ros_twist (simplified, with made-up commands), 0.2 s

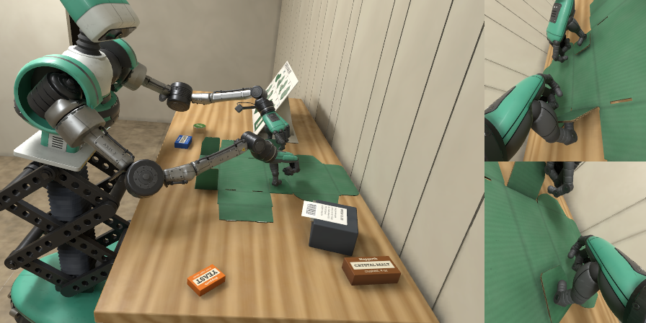R 714 -55 14, 35 -4 -94, 71 66 24, 29, tips 15 16 107, 16 78 108, 6 43 74, -10 40 66, -22 39 60. L 698 130 44, 26 -3 -97, -40 91 -14, 30, tips 16 -16 107, 16 -78 108, 6 -44 74, -10 -40 66, -21 -39 60. Base. Camera 489 -1100 589, 6 90 -44, 100 -2 9

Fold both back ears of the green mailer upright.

right_twist: {linear: {x: 0.000, y: 0.000, z: 0.000}, angular: {x: 0.00, y: 0.00, z: 0.00}}
right_gripper: {position: 0.029}
right_thumb: {thumb_x: 0.000, thumb_y: 0.000, thumb_z: 0.000}
right_index: {index_x: 0.000, index_y: 0.000, index_z: 0.000}
right_middle: {middle_x: 0.000, middle_y: 0.000, middle_z: 0.000}
right_ring: {ring_x: 0.000, ring_y: 0.000, ring_z: 0.000}
right_little: {little_x: 0.000, little_y: 0.000, little_z: 0.000}
left_twist: {linear: {x: 0.018, y: -0.131, z: 0.031}, angular: {x: -0.02, y: -0.18, z: 0.45}}
left_gripper: {position: 0.030}
left_thumb: {thumb_x: 0.000, thumb_y: 0.000, thumb_z: 0.000}
left_index: {index_x: 0.000, index_y: 0.000, index_z: 0.000}
left_middle: {middle_x: 0.000, middle_y: 0.000, middle_z: 0.000}
left_ring: {ring_x: 0.000, ring_y: 0.000, ring_z: 0.000}
left_little: {little_x: 0.000, little_y: 0.000, little_z: 0.000}
cmd_vel: {linear: {x: 0.000, y: 0.000}, angular: {z: 0.00}}
